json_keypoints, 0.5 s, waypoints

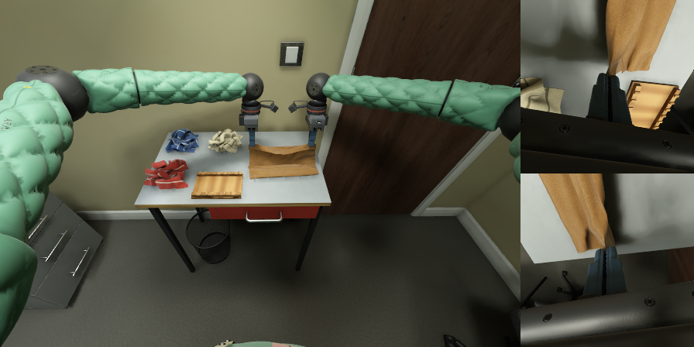R 811 -202 895, -20 0 -98, 98 0 -20, 2. L 810 30 895, -20 0 -98, -98 0 20, 2. Base. Head 0 46. Camera 147 -2 1421, 69 0 -73, 0 -100 0
{"right": {"points": [834.5, -201.3, 1013.0, 800.2, -201.6, 897.5, 821.4, -201.5, 893.3]}, "left": {"points": [834.1, 30.0, 1013.0, 799.6, 29.5, 897.6, 820.8, 29.6, 893.3]}, "base": [0.0, 0.0, 0.000], "head": [-0.001, 0.800]}

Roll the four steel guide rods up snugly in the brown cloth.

{"right": {"points": [889.8, -200.9, 967.7, 848.6, -201.8, 854.5, 867.9, -201.8, 849.3]}, "left": {"points": [888.1, 30.1, 968.0, 847.5, 29.9, 854.6, 866.8, 30.0, 849.5]}}
